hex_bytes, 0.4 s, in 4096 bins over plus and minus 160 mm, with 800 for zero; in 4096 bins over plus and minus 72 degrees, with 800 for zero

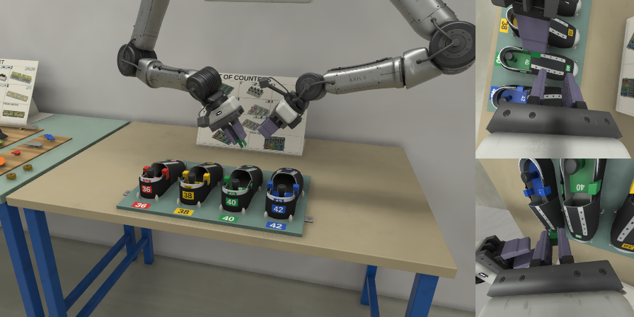R 8 352 973, 55 82 -14, -80 57 20, 14. L 86 335 995, -65 74 16, 24 0 97, 29. Base. Camera 538, 1 39 92, 100 -2 0

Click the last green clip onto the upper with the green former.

9BD7C1AE3519806801FF85A5B2F6AC8035507FF268800800800
